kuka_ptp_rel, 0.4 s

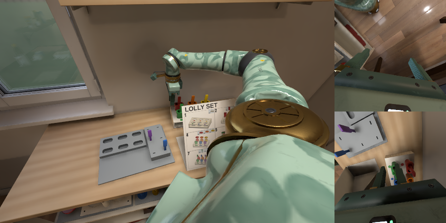R joints 78 84 -81 95 -123 98 -63, 401 -521 989, 1 0 -100, 71 -71 0, 26. L joints 10 71 -37 105 83 -78 51, 323 430 798, 0 0 -100, 0 100 0, 110. Torso joints 373. Base. Head -54 43. Camera 103 -68 1415, 43 -60 -68, -81 -58 0

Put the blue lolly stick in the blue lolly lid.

R: PTP_REL {A1 4.25, A2 -4.47, A3 -5.07, A4 13.09, A5 -2.95, A6 0.61, A7 13.46}
L: PTP_REL {A1 0.02, A2 0.09, A3 0.03, A4 0.14, A5 0.05, A6 -0.06, A7 0.11}
